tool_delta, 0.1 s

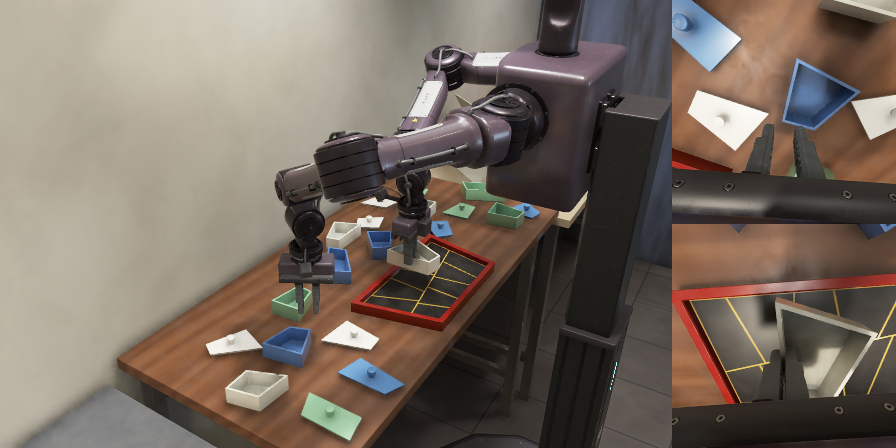R 169 790 1326, 0 100 0, 55 0 84, 3. L -65 784 1119, 1 100 0, -100 1 5, 20. Base. Camera 1739, 0 46 89, 100 1 0

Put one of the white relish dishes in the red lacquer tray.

R504461502501500468497 L525504524499500511500 B500500500
